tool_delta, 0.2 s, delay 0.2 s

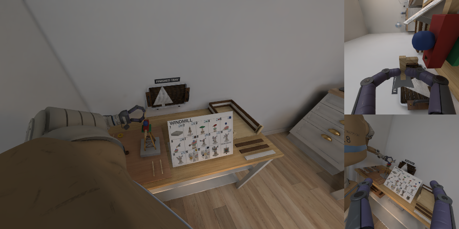R 447 267 -31, -63 7 77, 73 -30 62, 126, tips 0 -74 146, 0 74 147. L -157 436 525, 90 0 43, 0 100 0, 6, tips 0 14 130, 0 -9 131. Base. Head 48 41. Camera 724, 0 66 75, 100 0 0

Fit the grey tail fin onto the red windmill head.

R500500500500500500500 L501502499499501499494t500491495i500516489 B500500500
